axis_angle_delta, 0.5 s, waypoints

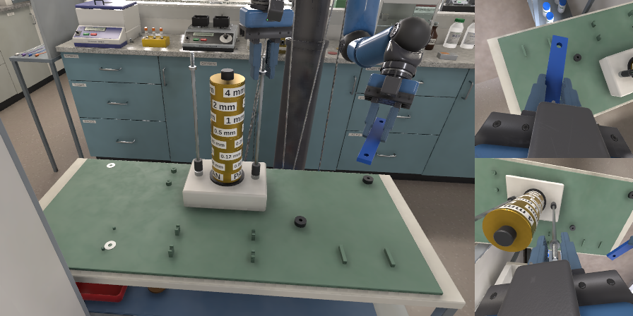R 613 156 343, 0 0 -100, -72 69 0, 24. L 531 400 231, 58 0 -82, 0 -100 0, 27. Base. Camera 1188 435 547, -72 -42 -56, -52 86 2

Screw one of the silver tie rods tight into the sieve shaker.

right position: 0.0 0.1 2.3
left position: 0.0 0.0 0.0; gripper: 0.0
base: 0.0 0.0 0.0
